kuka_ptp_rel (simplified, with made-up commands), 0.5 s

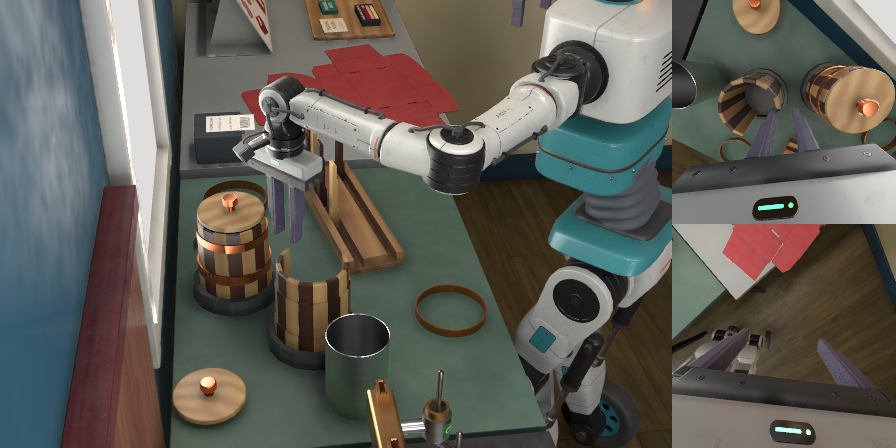R joints -17 130 24 114 -54 77 -145, 381 -318 321, 0 0 -100, 0 -100 0, 128. L joints 90 92 -87 89 90 -93 86, 357 590 206, 0 0 -100, 100 -2 0, 30. Torso joints 380. Base. Camera -516 1555 1130, 51 -64 -57, -78 -62 0

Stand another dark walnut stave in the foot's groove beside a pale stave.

R: PTP_REL {A1 0.07, A2 -0.02, A3 -0.05, A4 0.06, A5 0.00, A6 -0.01, A7 0.01}
L: PTP_REL {A1 1.92, A2 -13.57, A3 -1.88, A4 6.39, A5 0.71, A6 0.25, A7 -24.20}
